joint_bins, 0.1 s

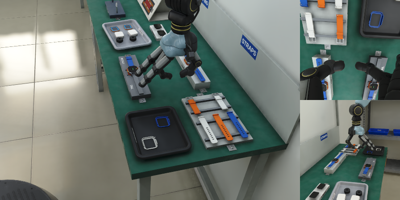R joints 33 56 29 96 -39 39 -145, 747 -154 82, 0 0 -100, -95 32 0, 26, tips 0 -26 158, 30 125 157, 0 24 160, -30 124 157. Torso joints 608. Camera 183 -830 712, 43 63 -64, 84 -55 2

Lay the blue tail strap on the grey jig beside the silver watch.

133 132 129 120 129 133 119 43 128 128 128 128 128 128 128 128 128 128 128 128 128
